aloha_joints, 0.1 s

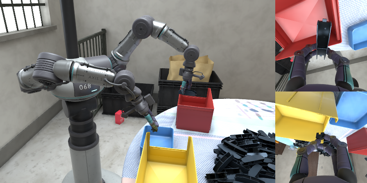R joints 116 -1 62 64 -59 -46 -94, 447 81 168, 37 40 -84, -85 50 -14, 0, tips 0 -6 96, 8 11 98, -8 -5 92. L joints 149 13 -32 89 7 -62 69, 307 369 166, -5 -3 -100, 30 -95 2, 12, tips 0 12 95, 8 -11 96, -8 -11 96. Torso joints 184. Camera 868 -291 527, -74 54 -40, 58 81 1
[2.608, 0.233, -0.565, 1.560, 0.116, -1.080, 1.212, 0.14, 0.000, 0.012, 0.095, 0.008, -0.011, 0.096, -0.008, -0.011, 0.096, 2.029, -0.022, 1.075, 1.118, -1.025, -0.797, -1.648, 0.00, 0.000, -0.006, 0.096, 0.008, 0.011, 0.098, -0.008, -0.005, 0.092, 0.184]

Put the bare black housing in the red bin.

[2.626, 0.321, -0.611, 1.512, 0.056, -1.072, 1.094, 0.00, 0.000, -0.016, 0.077, 0.008, 0.015, 0.080, -0.008, 0.014, 0.080, 2.024, -0.086, 1.022, 0.982, -1.009, -0.860, -1.557, 0.00, 0.000, 0.008, 0.089, 0.008, -0.004, 0.091, -0.008, -0.005, 0.092, 0.184]
